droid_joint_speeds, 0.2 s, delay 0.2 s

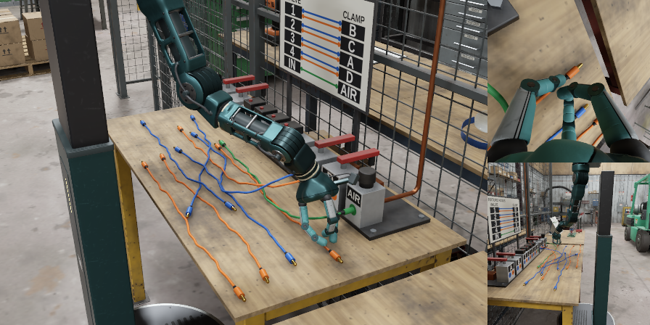R joints 59 19 59 30 -55 67, 342 -435 858, 1 -55 -84, -86 -42 27, 10, tips 0 -15 152, -10 -6 133, -12 7 152. Torso joints 837. Base. Camera -299 -1374 1605, 37 82 -44, 91 -42 -2

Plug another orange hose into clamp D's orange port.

[0.01, 0.12, -0.35, 0.11, 0.19, -0.17, 0.93, 0.000, 0.000, 0.000, 0.000, 0.000, 0.000, 0.000, 0.000, 0.000, 0.000, 0.000, 0.000, 0.00]
